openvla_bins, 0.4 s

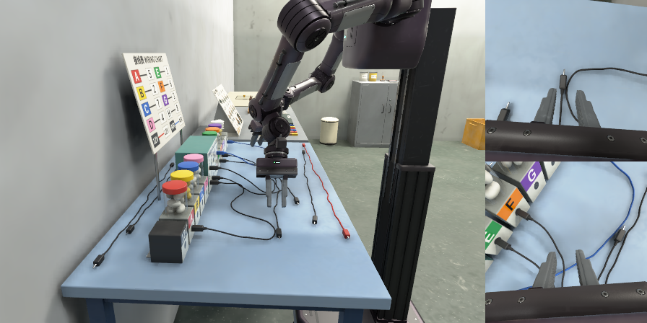R 58 -79 1393, -28 65 70, 86 -16 49, 28. L 92 112 888, -2 97 -25, -100 -1 4, 28. Base. Camera 462, 0 -95 -31

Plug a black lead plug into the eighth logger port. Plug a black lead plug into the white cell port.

156 129 153 127 183 146 65 128 128 128 128 128 128 65 128 128 128
